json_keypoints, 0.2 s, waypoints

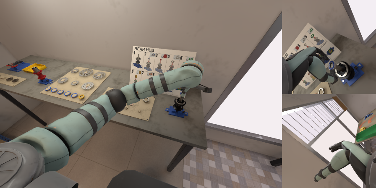R 346 -276 588, 96 27 9, 28 -96 -4, 81, tips 13 -10 103, 18 89 104, 3 90 105. L 543 -50 163, 0 0 -100, -100 4 0, 21, tips 14 -16 91, 14 -62 91, 6 -36 56. Base. Head 18 41. Camera 111 25 548, 67 24 -70, 31 -95 -2
{"right": {"points": [231.1, -308.4, 577.7, 332.3, -227.6, 590.3, 360.0, -324.2, 585.8], "thumb": [12.6, -10.3, 103.3], "index": [17.8, 89.0, 104.3], "middle": [3.4, 89.6, 105.3]}, "left": {"points": [542.8, -50.2, 283.4, 522.4, -49.7, 163.4, 563.6, -51.1, 163.5], "thumb": [13.6, -15.5, 90.5], "index": [13.7, -62.5, 91.2], "middle": [5.5, -36.2, 55.7]}, "base": [0.0, 0.0, 0.000], "head": [0.318, 0.712]}

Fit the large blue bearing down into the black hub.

{"right": {"points": [230.7, -308.6, 577.6, 331.9, -227.8, 590.2, 359.6, -324.4, 585.8]}, "left": {"points": [538.9, -50.5, 296.2, 518.2, -49.5, 175.6, 565.1, -51.1, 176.7], "thumb": [13.0, -12.4, 90.6], "index": [13.2, -66.5, 91.2], "middle": [5.5, -36.2, 60.9]}, "base": [0.0, -0.1, 0.000]}
